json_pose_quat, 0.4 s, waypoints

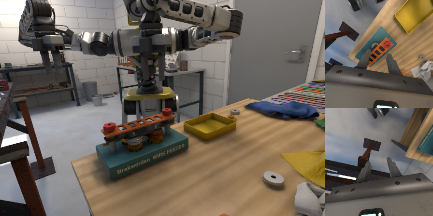R 311 -333 256, 0 0 -100, 48 88 0, 46. L 432 34 237, 0 0 -100, 48 88 0, 46. Base. Camera 1008 39 327, -95 3 -32, 5 100 -5
{"right": {"position": [0.311, -0.333, 0.256], "rotation": [0.001, -0.246, -0.969, 0.002], "gripper": 0.046}, "left": {"position": [0.432, 0.034, 0.237], "rotation": [0.000, -0.250, -0.968, 0.000], "gripper": 0.046}, "base": [0.000, 0.000, 0.000]}

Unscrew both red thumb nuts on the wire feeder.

{"right": {"position": [0.351, -0.292, 0.239], "rotation": [0.002, -0.613, -0.790, 0.000]}, "left": {"position": [0.436, 0.042, 0.218], "rotation": [0.000, -0.617, -0.787, 0.000]}}
